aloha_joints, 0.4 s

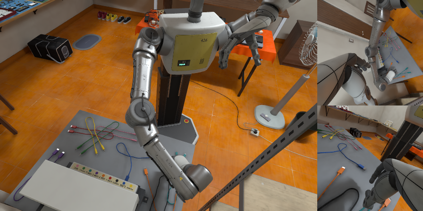R joints 71 31 -88 49 -78 104 36, 588 -205 56, 0 -24 -97, -100 0 0, 10, tips 17 32 122, 18 69 124, 7 47 80, -11 44 71. L joints -31 146 81 125 131 -42 -26, 440 30 566, 50 0 -86, 13 99 8, 104, tips 9 10 133, 25 -112 135, 7 -113 135, -11 -113 131. Torso joints 772. Base. Camera 879 -369 923, -63 17 -76, 21 98 4
[-0.541, 2.555, 1.418, 2.183, 2.290, -0.735, -0.452, 1.00, 0.009, 0.010, 0.133, 0.025, -0.112, 0.135, 0.007, -0.113, 0.135, -0.011, -0.113, 0.131, 1.236, 0.544, -1.536, 0.864, -1.367, 1.819, 0.627, 0.10, 0.017, 0.032, 0.122, 0.018, 0.069, 0.124, 0.007, 0.047, 0.080, -0.011, 0.044, 0.071, 0.772, 0.000, 0.000, 0.000]

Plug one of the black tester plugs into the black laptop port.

[-0.541, 2.554, 1.418, 2.183, 2.290, -0.735, -0.453, 1.00, 0.009, 0.010, 0.133, 0.025, -0.112, 0.135, 0.007, -0.113, 0.135, -0.011, -0.113, 0.131, 1.167, 0.537, -1.541, 0.748, -1.369, 1.764, 0.588, 0.10, 0.017, 0.032, 0.122, 0.018, 0.069, 0.124, 0.007, 0.047, 0.079, -0.011, 0.044, 0.071, 0.772, 0.000, 0.000, 0.000]
